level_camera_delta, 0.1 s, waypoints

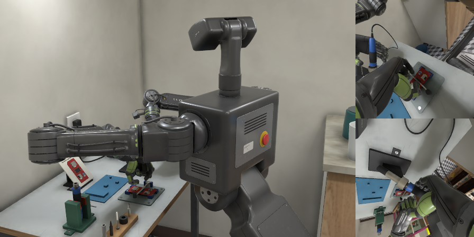R -130 541 1349, -35 32 -88, 61 79 4, 65, tips 15 7 124, 21 87 126, 4 87 125, -12 87 122, -28 90 109. L -135 610 1197, 10 99 -11, -73 -1 -68, 12, tips 17 -28 106, 17 -67 108, 7 -43 73, -10 -40 64, -22 -39 58. Base. Camera 657, 0 30 95, 100 1 0

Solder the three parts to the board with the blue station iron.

R492502487501501503501t500501500i500499500m500499500r500499500l500500500 L474494487500487499504t500503500i500497501m500500500r500500501l500500500 B500500500
